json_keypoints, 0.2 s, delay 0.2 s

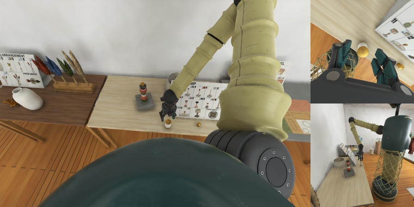R 448 -327 142, 4 -1 -100, -27 -96 0, 66. Base. Head -30 55. Camera 113 -37 917, 50 -29 -82, -50 -87 0
{"arm": {"points": [443.7, -325.3, 262.1, 459.6, -285.3, 142.1, 436.3, -368.3, 142.3]}, "base": [0.0, 0.0, 0.000], "head": [-0.523, 0.958]}

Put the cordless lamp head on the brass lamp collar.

{"arm": {"points": [432.5, -329.8, 250.7, 444.6, -288.6, 130.7, 420.6, -371.4, 130.8]}, "head": [-0.520, 0.957]}
